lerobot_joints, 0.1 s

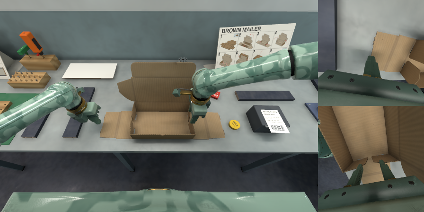R joints 98 29 -125 101 103 -66 2, 435 -146 83, 1 1 -100, 100 0 1, 49. L joints 38 53 -52 99 93 -90 61, 427 284 43, 3 -21 -98, -1 -98 21, 0. Torso joints 375. Base. Head 0 55. Camera 122 1 601, 57 0 -82, 0 -100 0
{"right_j1.pos": 97.6, "right_j2.pos": 28.6, "right_j3.pos": -124.6, "right_j4.pos": 101.2, "right_j5.pos": 102.7, "right_j6.pos": -66.1, "right_j7.pos": 1.8, "right_grip.pos": 44, "left_j1.pos": 38.1, "left_j2.pos": 53.0, "left_j3.pos": -51.7, "left_j4.pos": 99.4, "left_j5.pos": 93.4, "left_j6.pos": -90.2, "left_j7.pos": 61.4, "left_grip.pos": 0, "t1.pos": 375.1, "forward.pos": 0.0, "left.pos": 0.0, "turn_left.pos": 0.0, "pan.pos": -0.1, "tilt.pos": 55.1}

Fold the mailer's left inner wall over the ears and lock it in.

{"right_j1.pos": 96.0, "right_j2.pos": 28.1, "right_j3.pos": -124.9, "right_j4.pos": 99.3, "right_j5.pos": 102.8, "right_j6.pos": -65.7, "right_j7.pos": 0.5, "right_grip.pos": 47, "left_j1.pos": 41.4, "left_j2.pos": 48.6, "left_j3.pos": -57.4, "left_j4.pos": 96.4, "left_j5.pos": 86.9, "left_j6.pos": -98.9, "left_j7.pos": 70.5, "left_grip.pos": 0, "t1.pos": 374.3, "forward.pos": 0.0, "left.pos": 0.0, "turn_left.pos": 0.0, "pan.pos": 0.0, "tilt.pos": 55.0}
